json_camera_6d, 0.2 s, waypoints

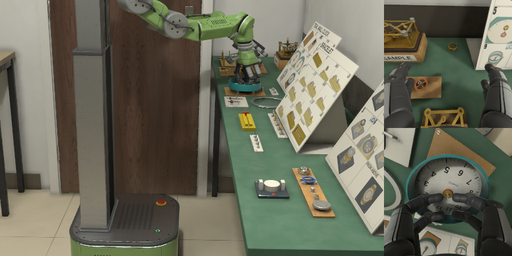R 232 -178 2215, 13 91 40, -49 -30 82, 14, tips 19 -15 131, 18 15 130, -18 14 130, -18 -15 130. L 319 -336 2485, 81 57 16, -4 32 -94, 126, tips 18 79 144, 18 -79 144, -18 -79 144, -18 79 144. Base. Camera 587, 2 -94 -33
{"right": {"position": [0.232, -0.178, 2.215], "rotation": [-0.864, 0.302, -0.403, -0.487, -0.295, 0.822], "gripper": 0.014, "thumb": [0.019, -0.015, 0.131], "index": [0.018, 0.015, 0.130], "middle": [-0.018, 0.014, 0.130], "ring": [-0.018, -0.015, 0.130]}, "left": {"position": [0.319, -0.336, 2.485], "rotation": [0.589, -0.756, -0.285, -0.041, 0.324, -0.945], "gripper": 0.126, "thumb": [0.018, 0.079, 0.144], "index": [0.018, -0.079, 0.144], "middle": [-0.018, -0.079, 0.144], "ring": [-0.018, 0.079, 0.144]}, "base": [0.000, 0.000, 0.000]}

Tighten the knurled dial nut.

{"right": {"position": [0.225, -0.180, 2.220], "rotation": [-0.546, 0.419, -0.726, -0.835, -0.196, 0.515], "gripper": 0.014, "thumb": [0.019, -0.016, 0.131], "index": [0.018, 0.015, 0.130], "middle": [-0.018, 0.015, 0.130], "ring": [-0.018, -0.015, 0.131]}, "left": {"position": [0.319, -0.336, 2.485], "rotation": [0.590, -0.756, -0.285, -0.041, 0.324, -0.945], "gripper": 0.126, "thumb": [0.018, 0.078, 0.144], "index": [0.018, -0.079, 0.144], "middle": [-0.018, -0.079, 0.144], "ring": [-0.018, 0.079, 0.143]}, "base": [0.000, 0.000, 0.000]}
